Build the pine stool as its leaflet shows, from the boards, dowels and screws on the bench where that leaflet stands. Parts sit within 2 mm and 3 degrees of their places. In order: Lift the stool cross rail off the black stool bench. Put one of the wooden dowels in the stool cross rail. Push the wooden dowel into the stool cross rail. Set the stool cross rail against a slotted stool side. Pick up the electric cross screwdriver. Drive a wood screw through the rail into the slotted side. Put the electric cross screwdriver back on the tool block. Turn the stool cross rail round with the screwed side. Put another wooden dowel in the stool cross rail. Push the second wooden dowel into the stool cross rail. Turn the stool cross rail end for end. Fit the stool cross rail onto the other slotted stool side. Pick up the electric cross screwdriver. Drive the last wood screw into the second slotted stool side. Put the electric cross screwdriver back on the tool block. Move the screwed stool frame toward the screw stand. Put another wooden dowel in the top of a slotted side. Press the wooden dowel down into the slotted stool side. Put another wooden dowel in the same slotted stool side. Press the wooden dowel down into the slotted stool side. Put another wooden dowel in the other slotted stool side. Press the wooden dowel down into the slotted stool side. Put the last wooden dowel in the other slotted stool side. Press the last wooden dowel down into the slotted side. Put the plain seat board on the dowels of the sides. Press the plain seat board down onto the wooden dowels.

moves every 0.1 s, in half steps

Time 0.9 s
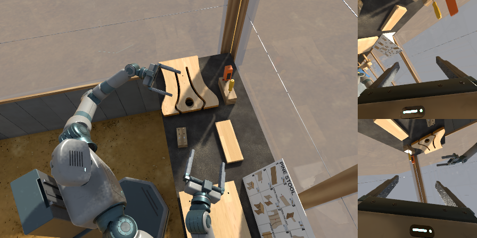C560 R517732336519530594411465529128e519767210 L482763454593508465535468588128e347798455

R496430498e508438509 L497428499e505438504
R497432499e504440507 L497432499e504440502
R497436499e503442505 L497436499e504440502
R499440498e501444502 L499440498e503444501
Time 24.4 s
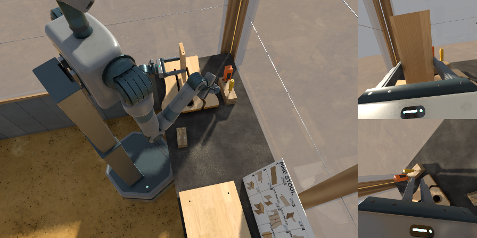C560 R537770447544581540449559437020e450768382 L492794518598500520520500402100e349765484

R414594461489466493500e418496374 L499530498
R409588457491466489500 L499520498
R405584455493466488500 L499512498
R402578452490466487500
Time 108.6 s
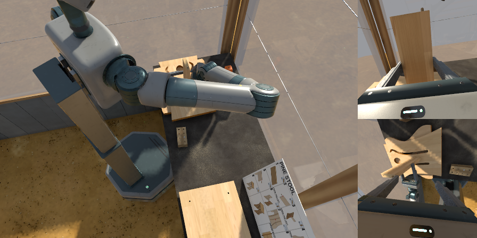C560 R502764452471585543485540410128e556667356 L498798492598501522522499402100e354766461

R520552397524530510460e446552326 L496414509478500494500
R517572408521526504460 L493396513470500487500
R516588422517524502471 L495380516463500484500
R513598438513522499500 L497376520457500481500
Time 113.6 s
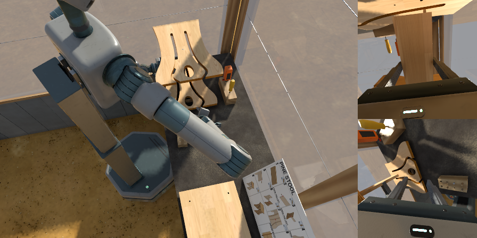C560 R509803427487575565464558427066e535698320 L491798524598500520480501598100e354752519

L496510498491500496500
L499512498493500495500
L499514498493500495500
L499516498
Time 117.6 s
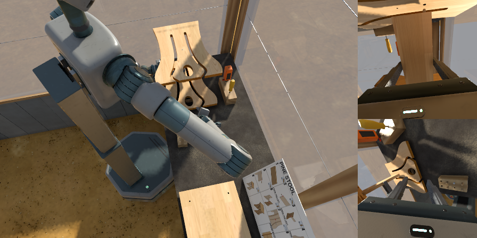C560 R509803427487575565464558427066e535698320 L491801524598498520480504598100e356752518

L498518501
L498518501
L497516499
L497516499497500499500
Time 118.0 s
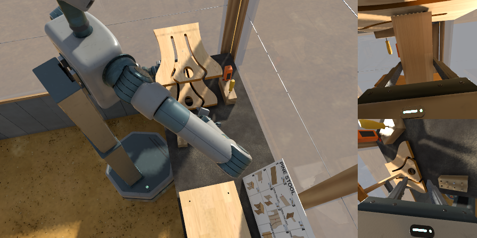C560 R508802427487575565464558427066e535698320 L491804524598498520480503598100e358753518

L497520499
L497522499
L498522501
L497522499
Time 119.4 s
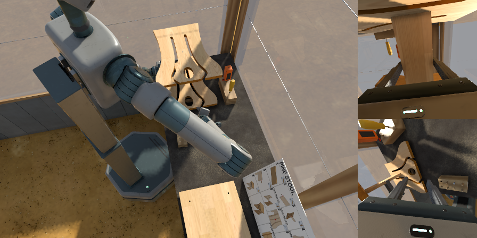C560 R509803428487575565464558427066e535698320 L491805524598498521480502598100e358753518

L505404468518500492500
L506392453527502494500
L508380445534502495500
L510374444542502497500
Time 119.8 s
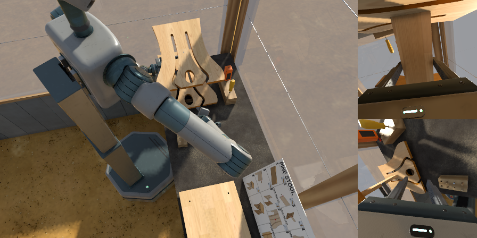C560 R508802427487575565464558427066e535698320 L492792518598498520480484597100e351753515

L512374447548502500500
L508378454551500501500
L503386461554500502500
L501394469556500501500e484516447
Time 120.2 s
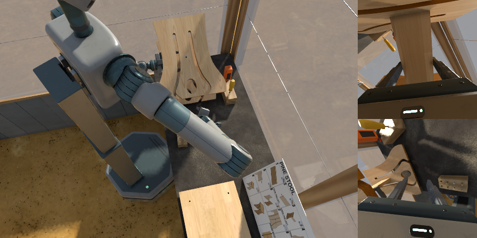C560 R509803427487575565464558427066e535698320 L493776511599498517484452586100e344756505

L501406477556500501500e490518446
L503422480557498500500e499512462
L503436480558498502500e504504491
L504450482559498503500e508496518
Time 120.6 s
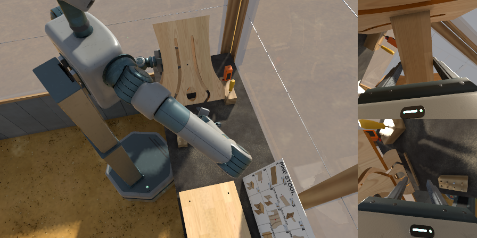C560 R509803427487575565464558427066e535698320 L494766508599497517487424564100e342759496

L503458480558502504500
L503462480559506506500
L503464480559504503500
L504466482559502503500
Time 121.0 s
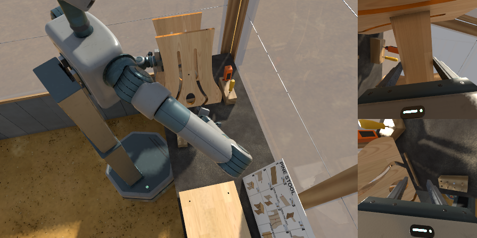C560 R509803427487575565464558427066e535698320 L494764506599500516495406533100e343755506

L504470479559502503500
R502496496499500498500 L504474479559504503500
R511492499498500497500 L503478480560504505500
R531484503494498490500 L500478479560504505500
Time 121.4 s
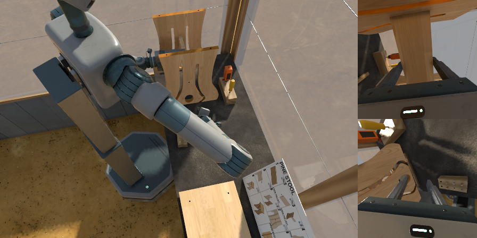C560 R509802427487575565464558427066e535697320 L495763503599500515500400501100e345753512

R555474508492496482500 L495478480560502505500
R582464518488494470500 L487480477560502505500
R602458530486494462500 L477482476562502504500
R612454547487494452500 L466486473563502506500
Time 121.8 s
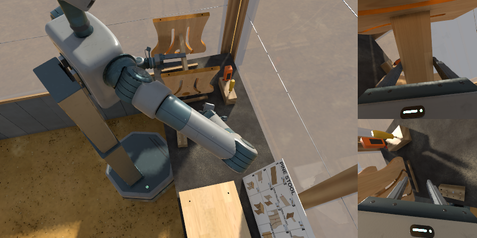C560 R521798430496580560474558422066e539692324 L494763500599503514508408462100e347751518

R614452564488496447500 L454494471563502506500
R609454579489496444500e531510572 L441506469563502506500
R606456590491498443500e533518587 L434516468563504506500
R598460601490498446500e535522607 L429532471563502506500
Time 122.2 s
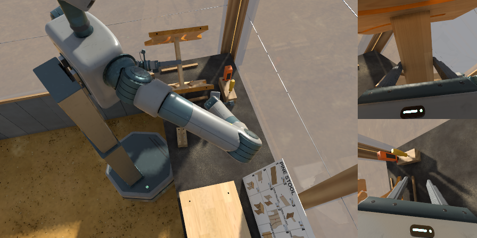C560 R539791441518581555493557418066e544692333 L486765495599503514512428431100e342749518

R592464606488500450500 L425550478562500508500
R582468612484500456500 L426566482560500509500
R575472616480502461500e529518649 L430572487559502508500
R565476619475502468500e526506664 L439586493559500510500e482498492
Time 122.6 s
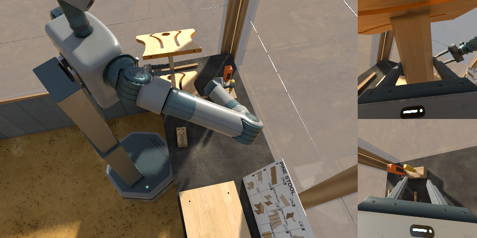C560 R554787459538578549508550414066e549696352 L474776492599503515515456411100e335747516

R555482623470500476500e521496679 L449592499559498510500
R542488623464500481500e510488689 L461588499552502507500
R530492623459498484500e498484699 L472578500545504507500
R515498625455498486500e479488707 L482560501535502505500
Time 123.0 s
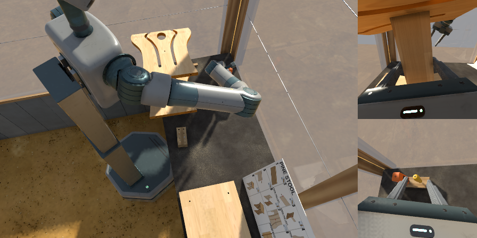C560 R563785479548581534513532406066e552695381 L467793492599505516517484403100e334748514

R500504622456496488500e462492705 L488538500527498503500
R486510614460496486500e447500691 L491520512521494500500
R475514602464496486500e437510669
R474514579474496487500e443510631 L496502525
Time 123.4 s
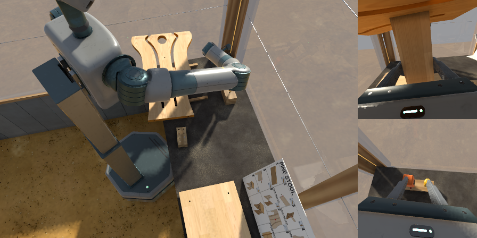C560 R562787497553583516516509402066e545694412 L466798489599505513513492401100e336749514

R476512555482498489500
R484506529490498494500
hold
hold
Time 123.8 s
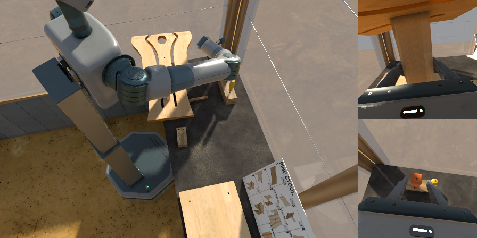C560 R559788504556582510518500402066e539695423 L466798489599505513513492401100e336749514

hold
L500498528
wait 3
R499500503
hold
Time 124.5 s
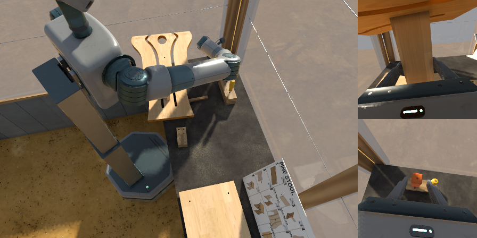C560 R559788504556582510518500402066e539695424 L466798489599505513513492401100e336749514

hold
hold
R501504502
R504514502
R509530504
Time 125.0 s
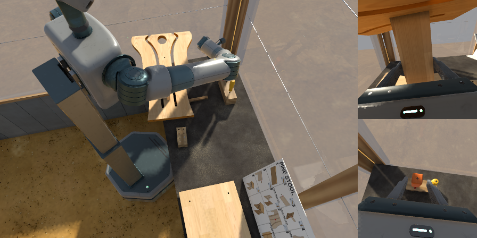C560 R560789504556582510518500402066e539696424 L466798489599505513513492401100e336749514

R512544505502500499500
R517554506
R519560505
R520562507
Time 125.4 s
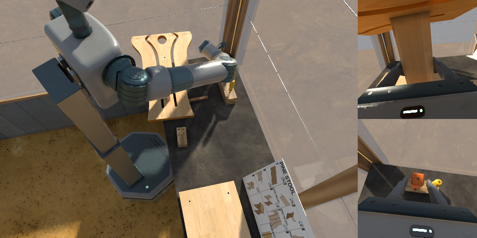C560 R563798505556582510518500402066e536701425 L466798489599505513513492401100e336749514

R520564507e470536517
R522564506e469536518
R521562504e468536516
R518556504e468534516
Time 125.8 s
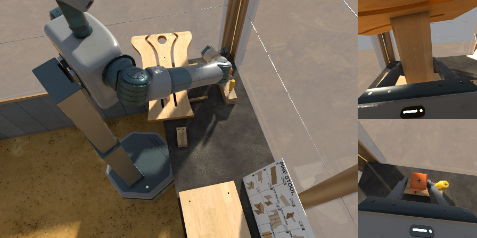C560 R566808506556582511518500402066e531707428 L466798489599505513513492401100e336749514

R516546505
R511532503
R506518503
hold
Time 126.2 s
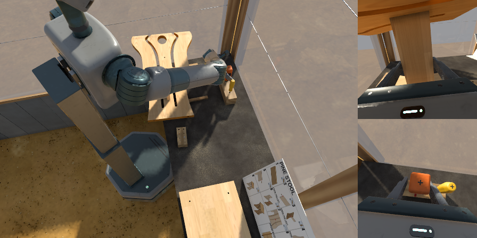C560 R569815506556582511518500402066e527711430 L466798489599505513513492401100e336749514

hold
R498500501
hold
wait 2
R498498501499498498460
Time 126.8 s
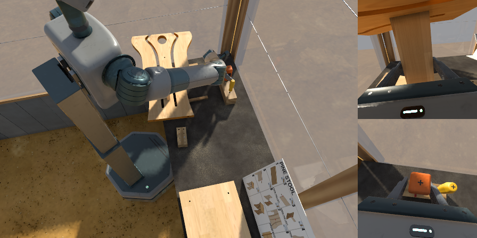C560 R569815507556582511518501402066e527712430 L466798489599505513513492401100e336749514

R498498501499498498460
R498498501500500500460
R498498501500500500490
R498494501500500500490
R498484501500500500490
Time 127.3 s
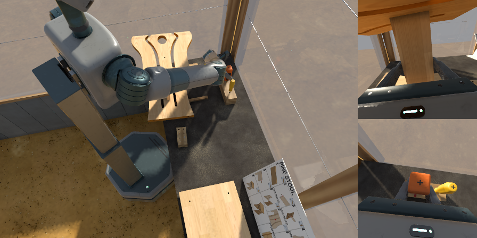C560 R569815507557582511519500402042e527712430 L466798489599505513513492401100e336749514

R498466501
R497442502
R497420499e541450486
R497402499e546438483
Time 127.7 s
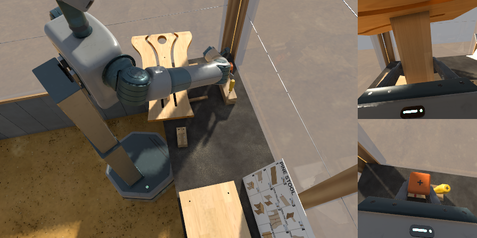C560 R569807507557582511519501402042e531708428 L466798489599505513513492401100e336749514

R495394496498498501500e548432480
R493396492495492503500e547432478
R487406482487482505500e546432472
R481420470478472510500e544432468
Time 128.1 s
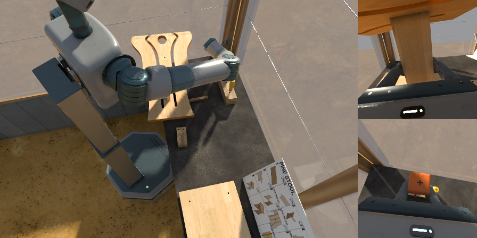C560 R568791505555583511524497403042e539696424 L466798489599505513513492401100e336749514

R473434456471462514500e543432462
R463448443467454519500e542434456
R455458433463446521500e540438450
R450468423464442522500e538442446
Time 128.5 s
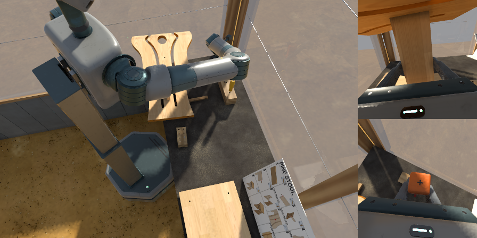C560 R562783496544589509549485414042e546686416 L466798489599505513513492401100e336749514

R444474417467440523500
R438480411468438525500
R433484409471438526500
R430490409474436526500
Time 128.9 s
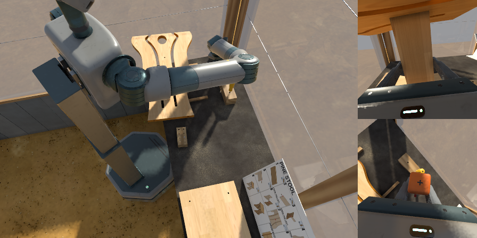C560 R553780482529595506577480439042e552678406 L466798489599505513513492401100e336749514

R429494407478436526500e522472433
R427494408480436525500e520470434
R427496408484436525500e517474433
R424500405485436527500e515482429
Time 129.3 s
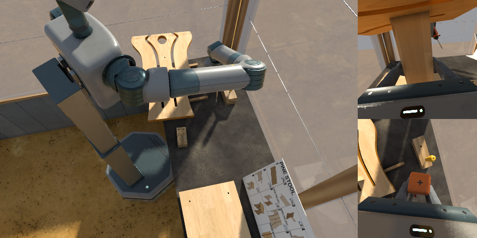C560 R542780467514599504595487472042e555674395 L466798489599505513513492401100e336749514

R423500404489434529500e513484426
R420500403493434529500
R418502404496432530500
R415504403500432528500
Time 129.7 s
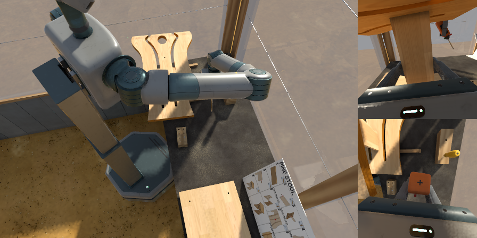C560 R530780451498600502600502509042e557672382 L466798489599505513513492401100e335749514

R415506406502432529500
R415506406505434529500e500500422
R416508408509436527500
R417508409513436527500
